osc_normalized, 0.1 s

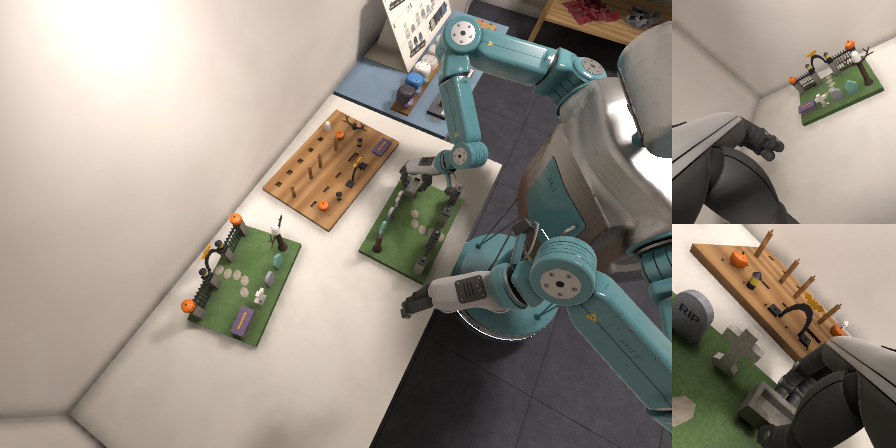R 464 -165 45, 0 0 -100, 81 -59 0, 25, tips 15 26 124, 21 65 126, 4 66 125. L 547 257 323, 0 0 -100, -100 0 0, 96, tips 15 12 123, 21 -106 124, 4 -106 125. Base. Camera 729 392 941, -2 -45 -89, -100 9 -2

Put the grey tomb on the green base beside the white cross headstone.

[-0.004, 0.000, -0.017, 0.000, 0.000, 0.000, 0.80, 0.000, 0.000, 0.000, 0.000, 0.000, 0.000, 0.000, 0.000, 0.000, 0.000, 0.000, 0.000, 0.000, 0.000, 0.000, -1.00, 0.000, 0.000, 0.000, 0.000, 0.000, 0.000, 0.000, 0.000, 0.000, 0.000, 0.000, 0.000]
